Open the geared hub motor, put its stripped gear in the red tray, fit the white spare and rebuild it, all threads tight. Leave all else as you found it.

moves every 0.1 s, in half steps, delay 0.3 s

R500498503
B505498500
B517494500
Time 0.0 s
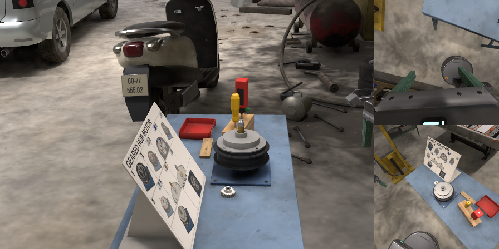C523 R609649534500600500473500596110e669574603

B532490500
B542487500
B544486501
B537488501
B524492500
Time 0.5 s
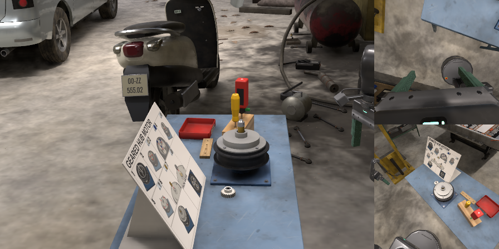C523 R596649535500600500473500596110e656574604

hold
R509496503
hold
hold
hold
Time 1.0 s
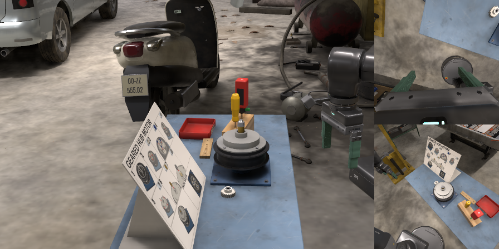C523 R584649535500600500473500596110e644574604

hold
hold
R495498517500510500460
R484498534500524500460
R470498560500544500460
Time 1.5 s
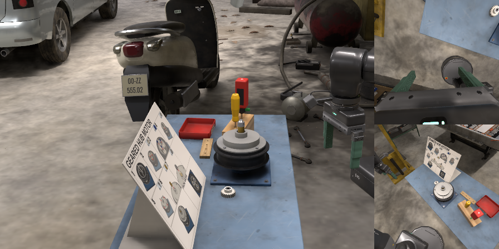C523 R585649535500600500473500596110e644574604

R459500580500560500500
R451500591499568501460
R449500596500572500466
R449500599500572500500
R449500599501572501500
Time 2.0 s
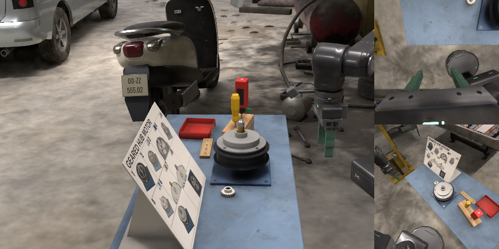C523 R575650552500600500517500599068e643571612

R449500599501572501500
R451498597500572500500
R451500597500574500500
R448500597501574501500
R448500597501572501500
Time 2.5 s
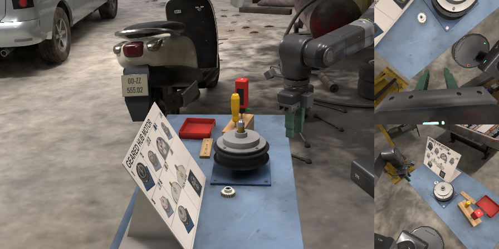C523 R561650579500600499577500564037e640570622

R449500596501572501500
R451500597500572500500
R451500597500572500500
R449500596501572501500
R451502591503570500500
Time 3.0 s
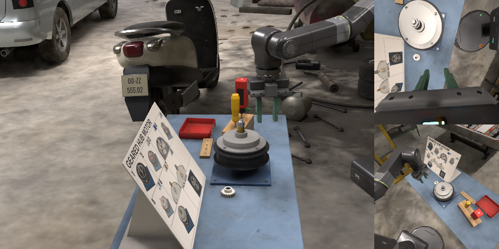C523 R548650603500600500600500506037e635570627

R460508576501558501500
R471518559501544501500
R485518533500526500500
R496516513500510500500
R501508501
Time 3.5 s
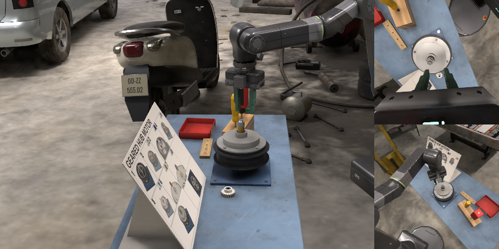C523 R535652626500600500584500446037e626573633

R503502500
hold
hold
hold
hold
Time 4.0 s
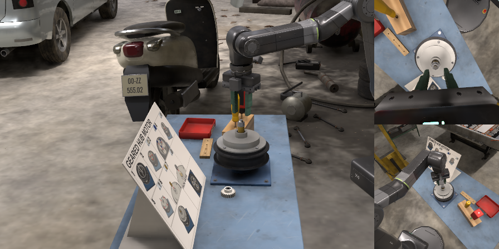C523 R533655629500600500580500440037e623574634

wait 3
R504496501
hold
R503498500
hold
hold
R501504501
R500512503
R501524504
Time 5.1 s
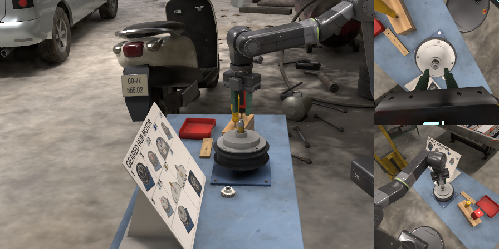C523 R533655629500600500580500440037e623574634

R500532506
R501534504
R501528501
R501518501
R501510501
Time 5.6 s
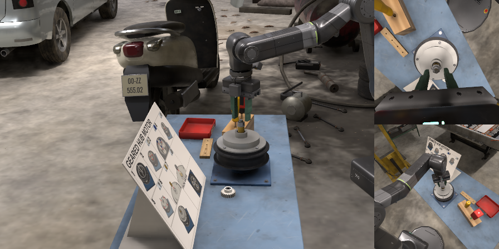C523 R533662630500600500580500440037e621575634

hold
hold
R501498499500500500464
hold
R503498500
hold
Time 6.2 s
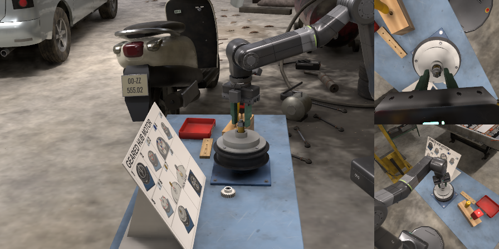C523 R533665630500600500580500440037e620575633

hold
hold
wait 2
R503498500500462500500
R503498500500424500500
R503498500500406500500
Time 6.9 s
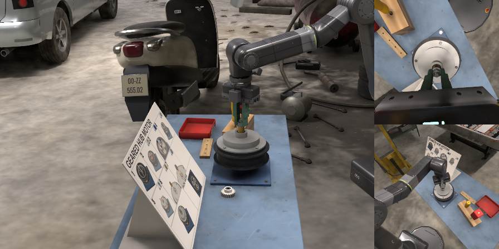C523 R533665630500600500580500440018e620575633

R503498500500396500500
R503498500500392500500
R503498500499392501500
R503498500500392500500
R503498500500392500500
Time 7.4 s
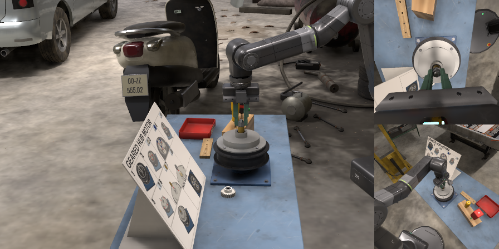C523 R533665630500600500600500503018e620575633

R503498500500392500500
R503498500500392500500
R503498500500390500500
R503498500500390500500
R503498500500392500500
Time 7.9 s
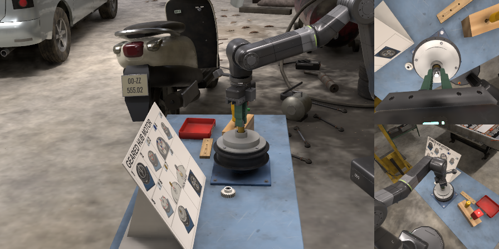C523 R533665630500600500548500587018e620575633

R503498500500392500500
R503498500500392500500
R503498500500392500500
R503498500500392500500
R503498500500392500500
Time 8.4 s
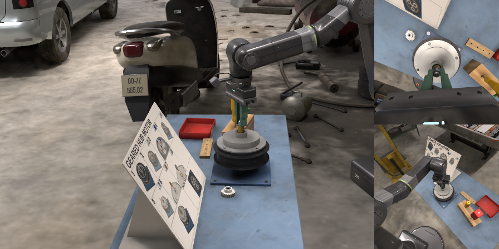C523 R533665630500600500449500586018e620575633

R503498500500392500500
R503498500500390500500
R503498500500390500500
R503498500500392500500
R503498500500392500500
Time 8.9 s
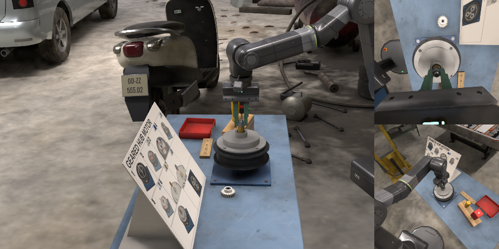C523 R533665630500600500400500500018e620575633

R503498500500394500500
R503498500500400500500
R503498500500414500500
R503498500500450500500
R503498500500484500500
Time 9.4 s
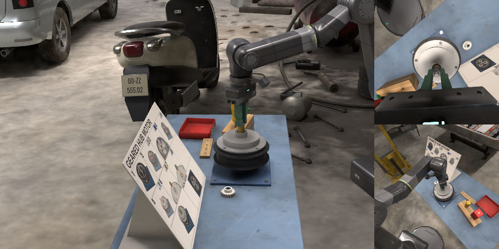C523 R533664630500600500457500410018e620575633

hold
hold
R503498500500500500512
hold
hold
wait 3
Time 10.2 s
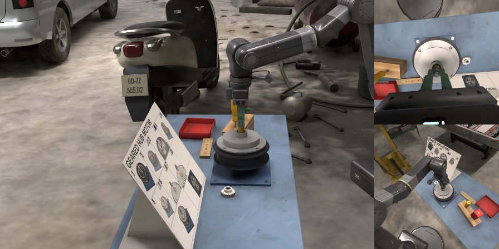C523 R533664630500600500488500401018e620575633

hold
hold
R501498501500536500500
R501498501500576500500
R503498500500596500500
R501500499500604500500
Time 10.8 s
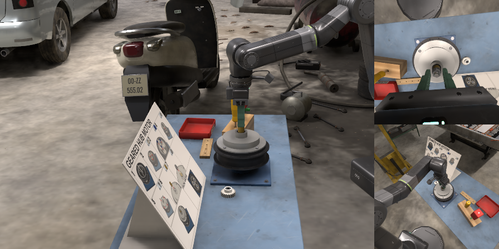C523 R533664630500600500484500401030e620575633

R501500499500606500500
R501498501500608500500
R501498501500608500500
R503498500500608500500
R503498500500608500500
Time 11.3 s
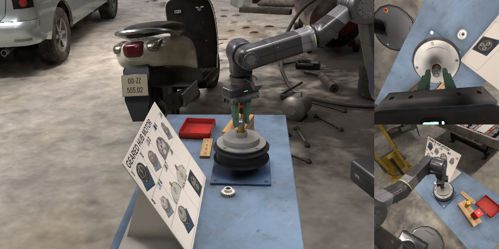C523 R533665630500600500410500456030e620575633

R503498500500608500500
R501498501500610500500
R501500501500610500500
R503500500500608500500
R501498499500608500500
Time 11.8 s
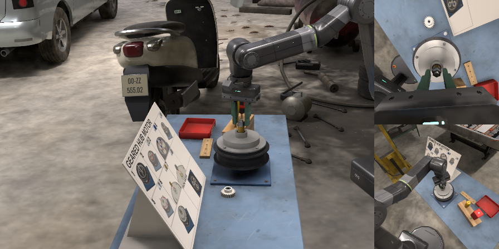C523 R533664630500600500416500555030e620575633

R501498499500608500500
R503498500500608500500
R503498500500608500500
R501498501500608500500
R501500501500608500500
